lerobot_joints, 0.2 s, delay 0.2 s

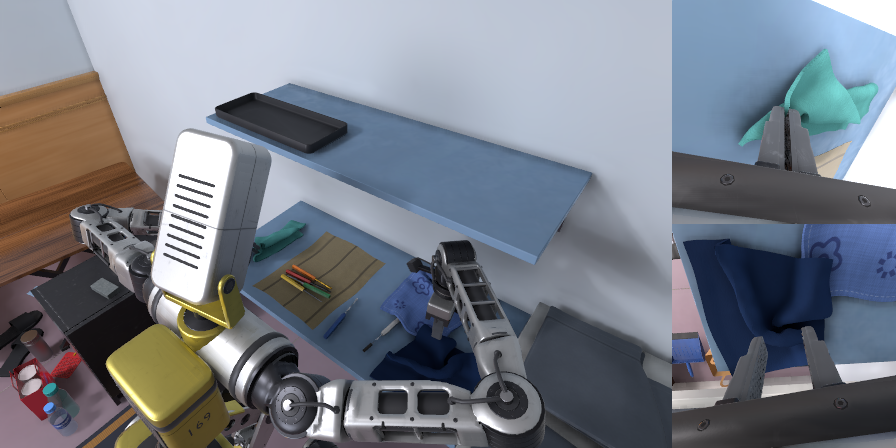R joints 124 61 -114 109 -73 91 -54, 404 -284 138, 0 0 -100, 99 16 0, 35. L joints 82 94 -96 137 52 -56 144, 387 338 28, 58 -1 -81, 81 -1 58, 3. Torso joints 238. Base. Camera -152 -477 873, 59 51 -63, 64 -76 -3
{"right_j1.pos": 124.2, "right_j2.pos": 61.2, "right_j3.pos": -113.9, "right_j4.pos": 109.5, "right_j5.pos": -73.1, "right_j6.pos": 90.9, "right_j7.pos": -54.1, "right_grip.pos": 31, "left_j1.pos": 82.2, "left_j2.pos": 94.4, "left_j3.pos": -96.0, "left_j4.pos": 137.1, "left_j5.pos": 51.8, "left_j6.pos": -55.9, "left_j7.pos": 144.0, "left_grip.pos": 2, "t1.pos": 238.4, "forward.pos": 0.0, "left.pos": 0.0, "turn_left.pos": 0.0}

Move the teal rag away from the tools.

{"right_j1.pos": 124.2, "right_j2.pos": 61.2, "right_j3.pos": -113.9, "right_j4.pos": 109.4, "right_j5.pos": -73.1, "right_j6.pos": 90.9, "right_j7.pos": -54.1, "right_grip.pos": 31, "left_j1.pos": 82.0, "left_j2.pos": 94.1, "left_j3.pos": -96.1, "left_j4.pos": 136.8, "left_j5.pos": 52.1, "left_j6.pos": -56.2, "left_j7.pos": 143.8, "left_grip.pos": 0, "t1.pos": 238.4, "forward.pos": -0.1, "left.pos": 0.0, "turn_left.pos": 0.0}
